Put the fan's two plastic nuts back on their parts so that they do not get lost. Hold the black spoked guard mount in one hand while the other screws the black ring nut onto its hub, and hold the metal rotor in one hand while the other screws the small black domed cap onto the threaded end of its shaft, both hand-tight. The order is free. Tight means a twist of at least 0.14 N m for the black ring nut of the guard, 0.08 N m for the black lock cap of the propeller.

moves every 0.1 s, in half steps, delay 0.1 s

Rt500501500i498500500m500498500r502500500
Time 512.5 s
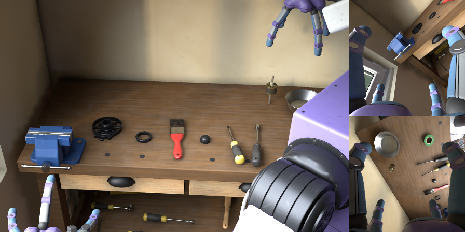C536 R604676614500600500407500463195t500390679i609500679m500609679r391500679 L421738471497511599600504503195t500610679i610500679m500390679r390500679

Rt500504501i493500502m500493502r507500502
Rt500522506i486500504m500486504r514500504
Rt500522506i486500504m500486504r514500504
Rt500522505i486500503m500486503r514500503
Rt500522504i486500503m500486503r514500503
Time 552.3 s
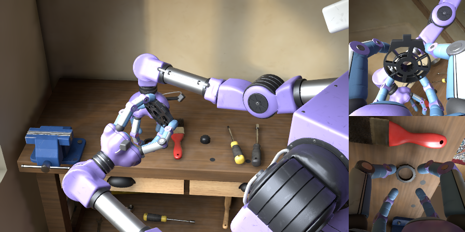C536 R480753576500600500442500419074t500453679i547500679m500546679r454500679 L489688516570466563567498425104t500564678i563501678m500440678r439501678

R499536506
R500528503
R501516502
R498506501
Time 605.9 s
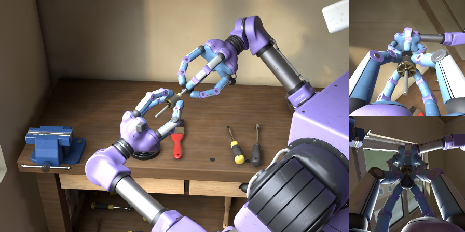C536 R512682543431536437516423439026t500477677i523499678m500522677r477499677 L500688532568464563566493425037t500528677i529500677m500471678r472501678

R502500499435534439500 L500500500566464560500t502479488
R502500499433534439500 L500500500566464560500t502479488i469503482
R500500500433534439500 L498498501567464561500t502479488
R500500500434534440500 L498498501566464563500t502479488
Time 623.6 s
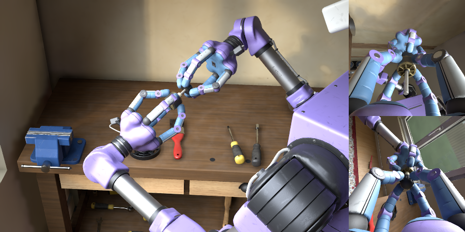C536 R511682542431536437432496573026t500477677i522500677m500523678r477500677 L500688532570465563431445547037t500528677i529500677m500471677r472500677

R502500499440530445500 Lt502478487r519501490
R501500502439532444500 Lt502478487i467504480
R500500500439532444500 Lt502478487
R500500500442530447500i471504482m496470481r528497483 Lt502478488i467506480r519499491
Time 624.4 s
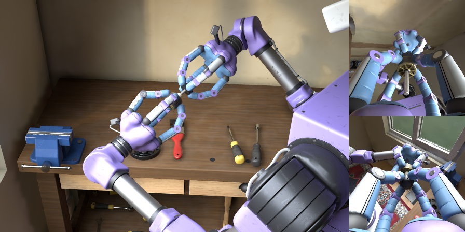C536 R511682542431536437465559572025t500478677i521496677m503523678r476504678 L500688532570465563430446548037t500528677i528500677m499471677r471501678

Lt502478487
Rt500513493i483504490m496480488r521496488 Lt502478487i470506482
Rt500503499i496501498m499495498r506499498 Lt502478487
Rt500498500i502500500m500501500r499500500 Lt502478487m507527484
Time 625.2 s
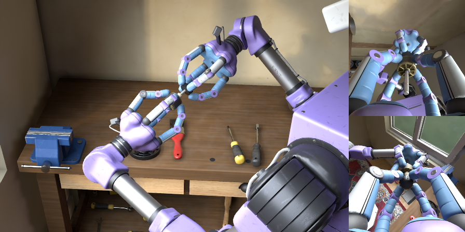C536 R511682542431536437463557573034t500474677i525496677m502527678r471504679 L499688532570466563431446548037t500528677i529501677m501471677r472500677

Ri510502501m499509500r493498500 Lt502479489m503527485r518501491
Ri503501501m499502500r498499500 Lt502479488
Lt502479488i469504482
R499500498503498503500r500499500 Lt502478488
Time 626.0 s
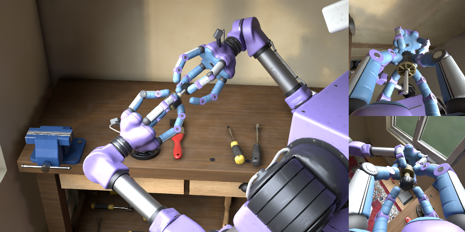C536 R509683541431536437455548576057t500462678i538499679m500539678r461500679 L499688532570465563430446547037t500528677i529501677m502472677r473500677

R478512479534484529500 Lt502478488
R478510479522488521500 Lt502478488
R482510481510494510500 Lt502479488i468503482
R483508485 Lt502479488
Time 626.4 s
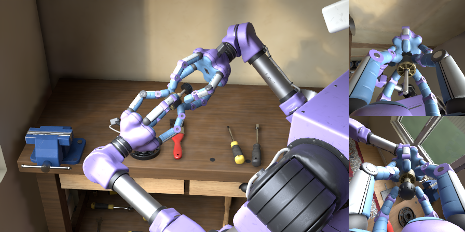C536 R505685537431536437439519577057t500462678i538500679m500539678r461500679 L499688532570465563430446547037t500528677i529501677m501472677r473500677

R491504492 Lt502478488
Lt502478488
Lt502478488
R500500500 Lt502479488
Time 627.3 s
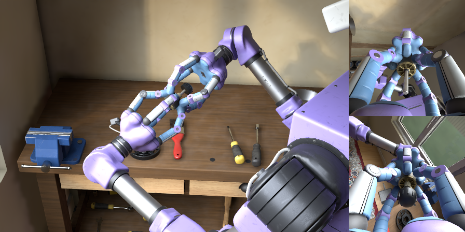C536 R503686535431536437439517577043t500470679i531499679m500532679r468500679 L499688532570465563431446547037t500528677i529501677m501471677r472500677

Rt500504498i491501496m500491496r509500496 Lt502478487
Rt500512493i479500488m500478489r521500488 Lt502478488
Rt500520487i468500479m500467481r532500480 Lt502478487i468503481
Rt500521487i467500479m500466480r533501479 Lt502478487
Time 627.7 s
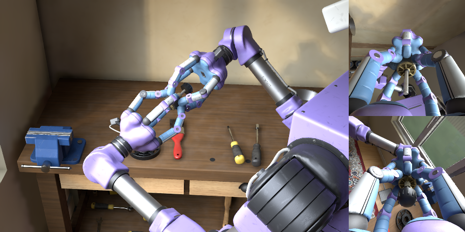C536 R503686535431536437439517577038t500473678i528500679m500531679r471499679 L499688532570465563431446547037t500528677i529501677m500471677r472500677

Rt500520488m500467481r532501480 Lt502478487r519502490
Rt500519489 Lt502478487
Lt502478488
Rr532502481 Lt502478488
Lt502479488
Lt502486493i478502489m502518491r513502494
Lt500497498i494500498m500505498r503500499
Lt500501500i501500500m500499500r499500500
Lt500503500i503500500m500497500r497500500
Lt500507500i506500500m500494500r493500500
Lt500512500i511500500m500489500r487500500
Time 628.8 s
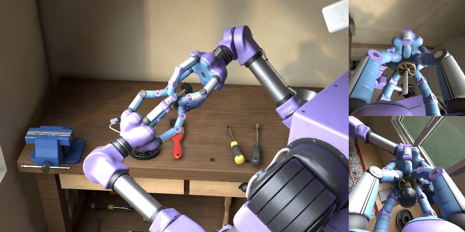C536 R503686535431536437439517577037t500474677i527500679m500530678r471499678 L499688532570465563430446547042t500530677i532500678m500469678r470500678

R500498500501500502500 Lt500510501i511500501m500489501r489500501
Li506500501m500493501r493500501
R504496502 Lm500498501
R516490513
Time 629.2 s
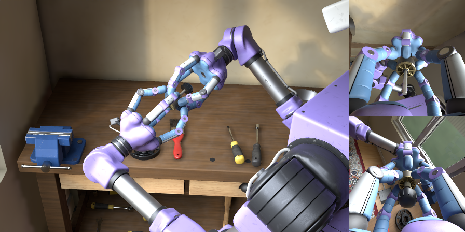C536 R503686535431536437439517577037t500474677i527500679m500530678r471499678 L499688532570465563430446547063t500541678i542500679m500458679r459500678

R532482531
R553472550
R569466563502502499500r532503480
R580466574507506499500
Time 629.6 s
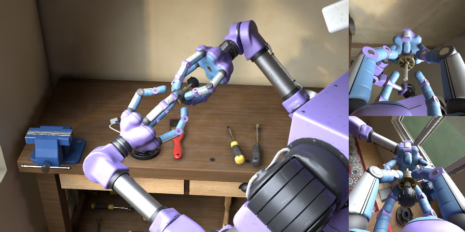C536 R509683541431536437439517577037t500474677i527500679m500530678r471499678 L499688532570465563430446547064t500542678i542500679m500458679r459500679

R583474577514512499500
R580490577522516495500
R573502575525518493500
R570516577528520490500
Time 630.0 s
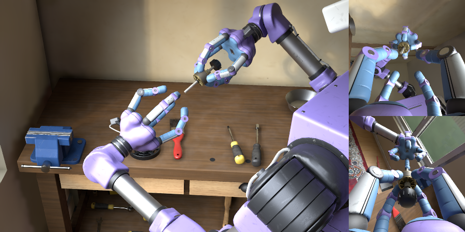C536 R526678557427543447445510583037t500474677i527500679m500530678r471500678 L499688532570465563431446547064t500542678i542500679m500458679r459500679

R571528582532520489500
R571540584537516488500
R569548586543510486500
R567550587547502482500t500519490r532504481
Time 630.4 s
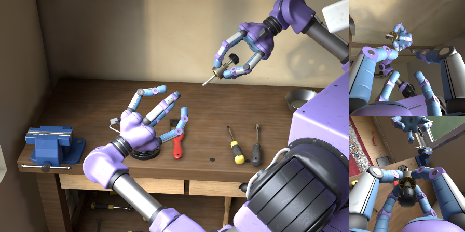C536 R540685575425559469457493590037t500474677i527500679m500530678r471500678 L500688532570465563431446547064t500542678i542500679m500458679r459500679

R567550590549494481500
R567550590549484478500
R567552590550476473500
R566550588546470468500
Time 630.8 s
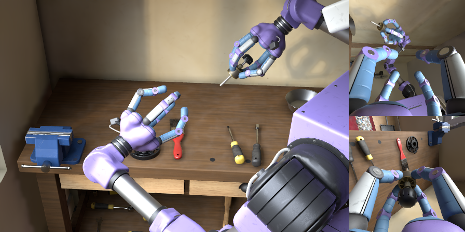C536 R555696594435575490451469581037t500474677i527500679m500530678r471500678 L499688532570465563430446547064t500542678i542500679m500458679r459500679

R564550589541464465500
R564552589533462461500
R563554591526462456500
R560558588518464455500
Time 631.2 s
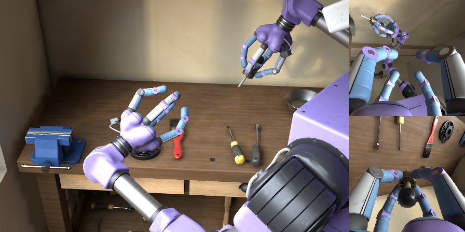C536 R570708613456590501425463555037t500474677i527500679m500530678r471500678 L500688532570465563430446547064t500542678i542500679m500458679r459500679

R558564584510472456500
R549576574503484459500
R538590560497496461500
R522590536498502468500
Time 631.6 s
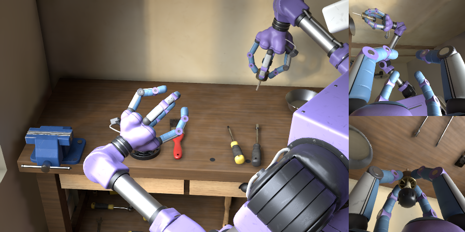C536 R583722631484599501408485535037t500474677i527500679m500530678r471500678 L500688532570465563430446547064t500542678i542500679m500458679r459500679

R506578513499502480500
R498558501502502490500
R496540498
R496520498
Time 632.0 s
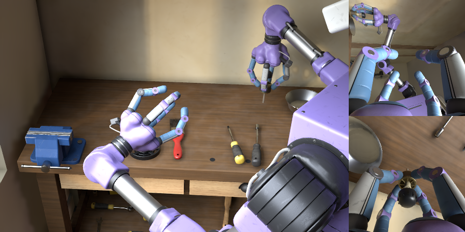C536 R587739636500600499407500536037t500474677i527500679m500530678r471500678 L500688532570465563430446547064t500542678i542500679m500458679r459500679

R499506498r532505481
hold
hold
hold
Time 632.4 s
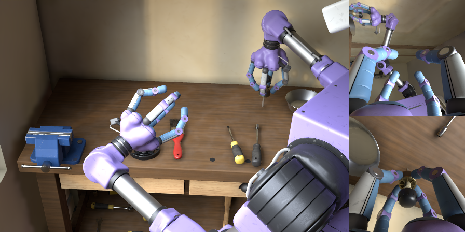C536 R587742636500600500407500536037t500474677i527500679m500530678r471500678 L500688532570465563430446547064t500542678i542500679m500458679r459500679

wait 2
R497498500499500498500
R497498500499500496500
R498500501499500496500
R500502500
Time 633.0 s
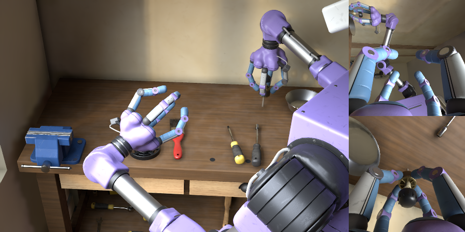C536 R586742636502600500407502536037t500474677i527500679m500530678r471500678 L499688532570465563430446547064t500542678i542500679m500458679r459500679

R500504500
R500504500
R500506500
R502510499
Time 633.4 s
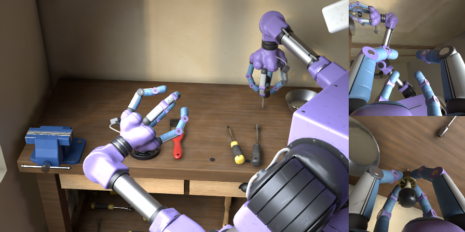C536 R586743636502600499407502536037t500474677i527500679m500530678r471500678 L499688532570465563430446547064t500542678i542500679m500458679r459500679

R502512499
R500498500
hold
hold
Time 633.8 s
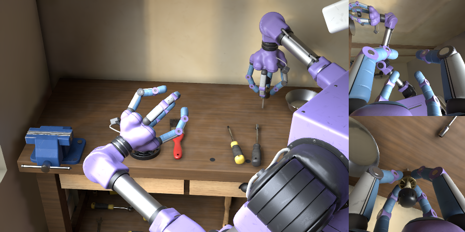C536 R586744636502600499407502536037t500474677i527500679m500530678r471500678 L499688532570465563430446547064t500542678i542500679m500458679r459500679

hold
Rt500518490i467501480m499467481
hold
R500500500t500516492i472501484m499471485r528503484
Rt500507497i487500494m500487495r512502494
Rt500499500i501500500m500501500r499500500
Rt500497500i503500500m500503500r497500500
Rt500495500i504500500m500504500r496500500
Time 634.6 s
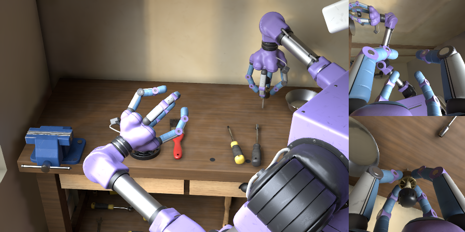C536 R586743636502600499407502536040t500472678i529500679m500532679r469500679 L499688532570465563430446547064t500542678i542500679m500458679r459500679

Rt500491500i510500499m500508499r492500499
Rt500491501i509500500m500507500r493500500
Rt500494501i506500500m500503500r495500500
hold
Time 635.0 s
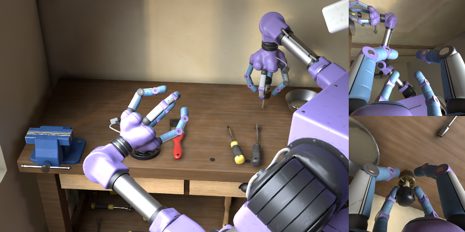C536 R586744636502600499407502536057t500463678i538500679m500539679r462500678 L499688532570465563430446547064t500542678i542500679m500458679r459500679

hold
hold
hold
hold
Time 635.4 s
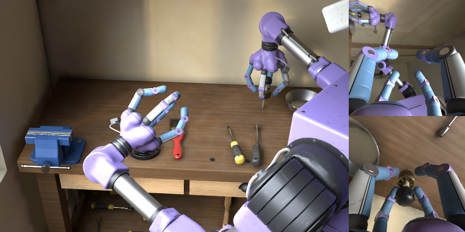C536 R586744636502600499407502536057t500462679i538500679m500538679r462500678 L499688532570465563430446547064t500542678i542500679m500458679r459500679

hold
hold
hold
hold
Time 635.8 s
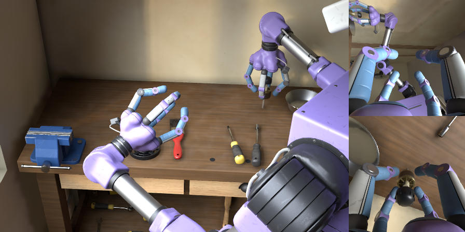C536 R586744636502600499407502536057t500462679i538500679m500538679r462500678 L499688532570465563430446547064t500542678i542500679m500458679r459500679

hold
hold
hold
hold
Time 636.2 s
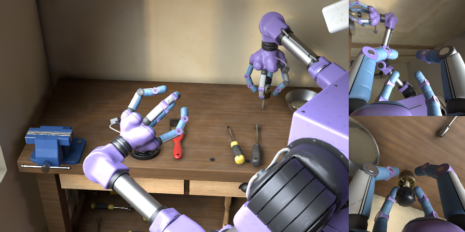C536 R586744636502600499407502536057t500462679i538500679m500538679r462500678 L499688532570465563430446547064t500542678i542500679m500458679r459500679

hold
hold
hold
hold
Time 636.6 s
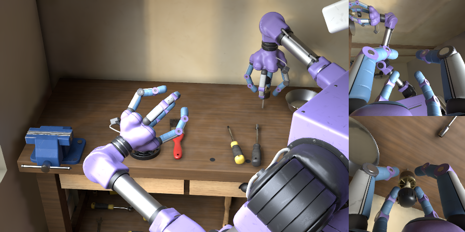C536 R586744636502600499407502536057t500462679i538500679m500538679r462500678 L499688532570465563430446547064t500542678i542500679m500458679r459500679

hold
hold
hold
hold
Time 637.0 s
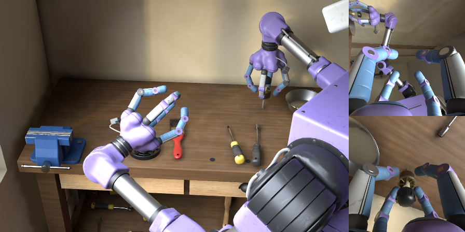C536 R586744636502600499407502536057t500462679i538500679m500538679r462500678 L499688532570465563430446547064t500542678i542500679m500458679r459500679

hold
R500482500t500497500i503500500m500503500r497500500
R500462500t500485500i514500500m500514500r486500500
R500442500t500474500i526500500m500526500r474500500
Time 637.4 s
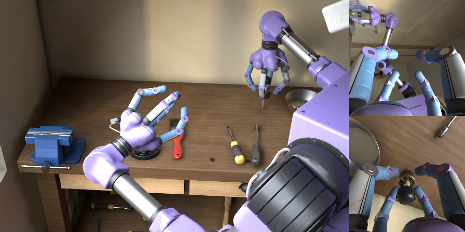C536 R586741636502600499407502536060t500460679i540500679m500540679r460500678 L499688532570465563430446547064t500542678i542500679m500458679r459500679

R499430498
R500412497508490504500r485500500
R503402495518482506500
R509412482528480509500
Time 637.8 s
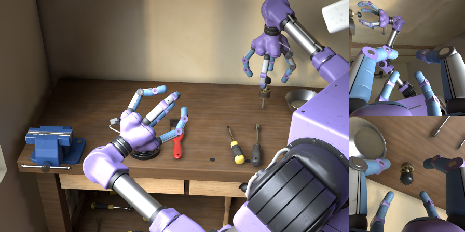C536 R586725636501600504405499532108t500436679i564500679m500564679r436500679 L499688532570465563430446547064t500542678i542500679m500458679r459500679

R510428474534480511500
R512440467536480510500
R511446466533482506500
R508454468528482506500
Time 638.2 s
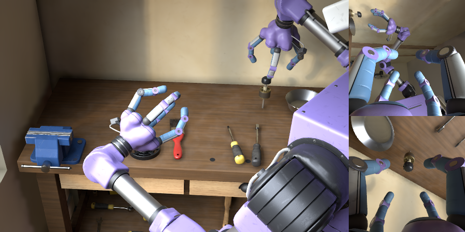C536 R589710631493596528402488517110t500436679i565500679m500565679r436500679 L499688532570465563431446547064t500542678i542500679m500458679r459500679

R507462474519484505500
R503474482513488503500
R501486492
R500496497
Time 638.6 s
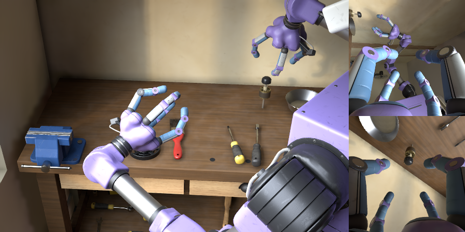C536 R589702627488591541401484505110t500436679i565500679m500565679r436500679 L499688532570465563431446547064t500542678i542500679m500458679r459500679

hold
hold
hold
hold
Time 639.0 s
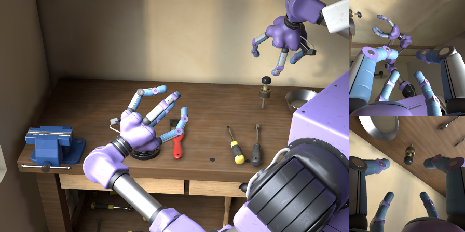C536 R589702626487591540401484505110t500436679i565500679m500565679r436500679 L500688532570465563430446547064t500542678i542500679m500458679r459500679

hold
hold
hold
hold
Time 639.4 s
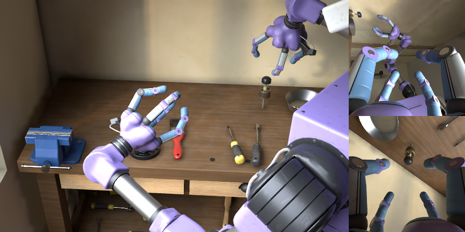C536 R590702627487591540401484505110t500436679i565500679m500565679r436500679 L500688532570465563430446547064t500542678i542500679m500458679r459500679

done
